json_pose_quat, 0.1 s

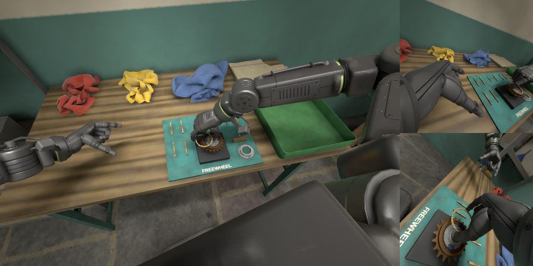R 404 -164 96, 4 0 -100, 31 95 2, 37, tips 12 6 104, 13 73 105, 6 37 60, -8 34 54, -18 33 49. L 471 89 151, -24 -81 -54, -96 29 -1, 61, tips 13 11 103, 13 -89 104, 5 -37 63, -8 -33 56, -18 -33 50. Base. Head -23 54. Camera 120 -29 567, 53 -23 -81, -39 -92 0
{"right": {"position": [0.404, -0.164, 0.096], "rotation": [0.019, 0.159, 0.987, 0.005], "gripper": 0.037, "thumb": [0.012, 0.006, 0.104], "index": [0.013, 0.073, 0.105], "middle": [0.006, 0.037, 0.060], "ring": [-0.008, 0.034, 0.054], "little": [-0.018, 0.033, 0.049]}, "left": {"position": [0.471, 0.089, 0.151], "rotation": [0.383, 0.523, -0.705, 0.288], "gripper": 0.061, "thumb": [0.013, 0.011, 0.103], "index": [0.013, -0.089, 0.104], "middle": [0.005, -0.037, 0.063], "ring": [-0.008, -0.033, 0.056], "little": [-0.018, -0.033, 0.050]}, "base": [0.000, 0.000, 0.000], "head": [-0.399, 0.949]}

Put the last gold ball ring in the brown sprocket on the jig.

{"right": {"position": [0.402, -0.190, 0.094], "rotation": [0.005, 0.159, 0.987, 0.003], "gripper": 0.034, "thumb": [0.013, 0.007, 0.104], "index": [0.013, 0.071, 0.106], "ring": [-0.008, 0.034, 0.053]}, "left": {"position": [0.471, 0.089, 0.150], "thumb": [0.013, 0.010, 0.103], "ring": [-0.009, -0.033, 0.056]}}
